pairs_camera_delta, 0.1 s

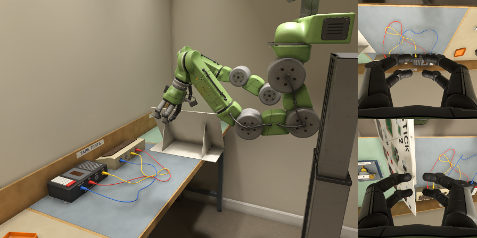R 26 -95 1412, -5 98 17, -41 13 -90, 19, tips 19 -18 131, 18 18 131, -18 18 131, -18 -18 131. L -58 5 1021, -39 83 39, -41 22 -88, 20, tips 19 18 131, 18 -18 131, -18 -18 130, -18 18 131. Base. Camera 660, -2 -95 -31

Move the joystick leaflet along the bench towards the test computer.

R: position x=-3 y=+1 z=-2 rotation rx=+0.1 ry=+0.0 rz=-0.1 thumb thumb_x=+0 thumb_y=+0 thumb_z=+0 index index_x=+0 index_y=+0 index_z=+0 middle middle_x=+0 middle_y=-1 middle_z=+0 ring ring_x=+0 ring_y=+0 ring_z=+0 | L: position x=-3 y=+2 z=-1 rotation rx=+0.1 ry=+0.0 rz=-0.1 grip=+1 thumb thumb_x=+0 thumb_y=-1 thumb_z=+0 index index_x=+0 index_y=+0 index_z=+0 middle middle_x=+0 middle_y=-1 middle_z=+0 ring ring_x=+0 ring_y=+0 ring_z=+0 | base forward=+1 left=+1 turn_left=+0.0
